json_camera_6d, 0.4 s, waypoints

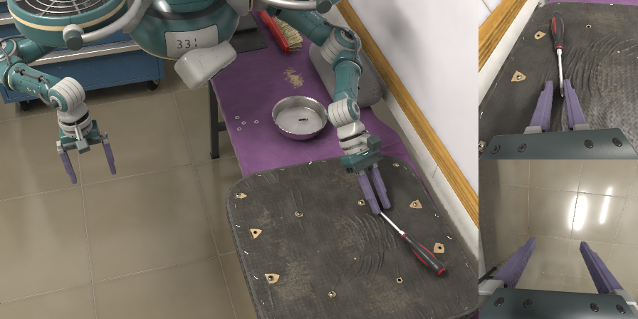R -340 32 1390, 7 72 69, -96 23 -15, 80. L 322 105 1360, 39 92 10, -84 40 -36, 18. Camera 1170, 1 -66 -75
{"right": {"position": [-0.340, 0.032, 1.390], "rotation": [0.264, 0.649, -0.713, -0.962, 0.231, -0.146], "gripper": 0.080}, "left": {"position": [0.322, 0.105, 1.360], "rotation": [0.370, -0.053, -0.928, -0.845, 0.397, -0.359], "gripper": 0.018}}

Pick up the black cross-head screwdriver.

{"right": {"position": [-0.339, 0.032, 1.390], "rotation": [0.264, 0.649, -0.713, -0.962, 0.231, -0.146], "gripper": 0.080}, "left": {"position": [0.325, 0.110, 1.356], "rotation": [0.370, -0.050, -0.928, -0.845, 0.398, -0.358], "gripper": 0.018}}
